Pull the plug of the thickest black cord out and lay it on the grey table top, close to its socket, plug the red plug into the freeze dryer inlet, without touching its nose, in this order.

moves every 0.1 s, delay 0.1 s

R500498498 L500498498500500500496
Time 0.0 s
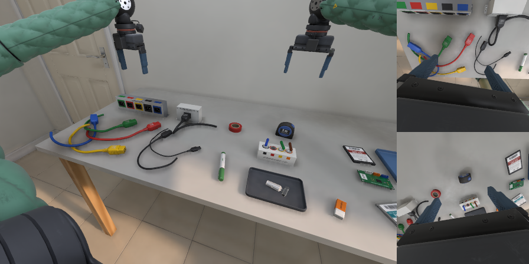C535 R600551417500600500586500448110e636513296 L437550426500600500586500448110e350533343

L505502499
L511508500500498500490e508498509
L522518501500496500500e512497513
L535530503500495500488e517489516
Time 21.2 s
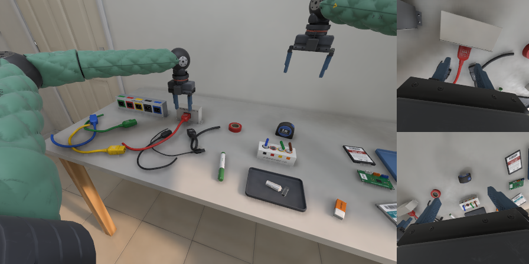C535 R600550417500600500586500448110e636513296 L483592431503600499594497466056e373534365

L500491498
L500495498
L500497498501500500500
L500497498
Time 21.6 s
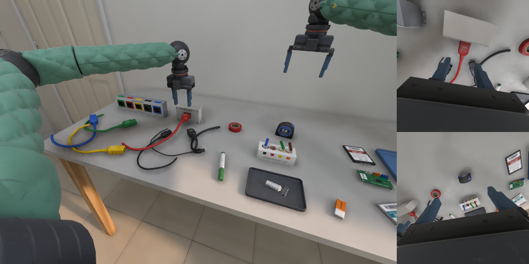C535 R600550417500600500586500448110e635513296 L483589431503600499594497466056e373534365

hold
hold
hold
hold
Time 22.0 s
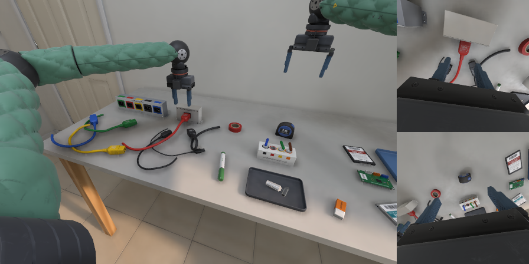C535 R600550417500600500586500448110e635513296 L483589431503600500594497466056e373534365

hold
hold
hold
hold
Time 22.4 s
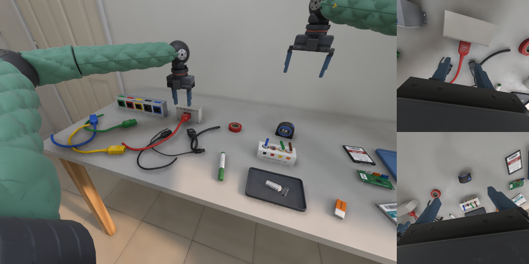C535 R600550417500600500586500448110e635513296 L483589431503600500594497466056e373534365

hold
hold
hold
hold
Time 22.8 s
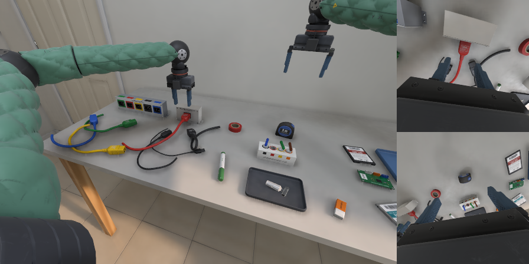C535 R600550417500600500586500448110e635513296 L483589431503600500594497466056e373534365

done
